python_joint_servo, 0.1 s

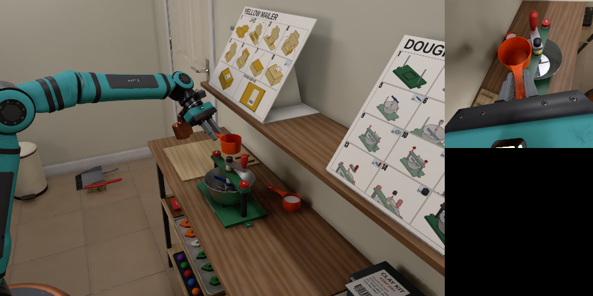R joints -26 16 86 -49 74 -87, 838 201 200, 44 -59 -67, -81 -59 -1, 19. Base. Camera 557 -900 722, 23 86 -45, 96 -27 -2
arm.servo_j([-0.457, 0.276, 1.496, -0.857, 1.299, -1.522])
arm.gripper.move(0.019)
base.move(0.000, 0.000, 0.000)

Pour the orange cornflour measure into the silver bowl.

arm.servo_j([-0.471, 0.251, 1.524, -0.857, 1.311, -1.507])
arm.gripper.move(0.000)
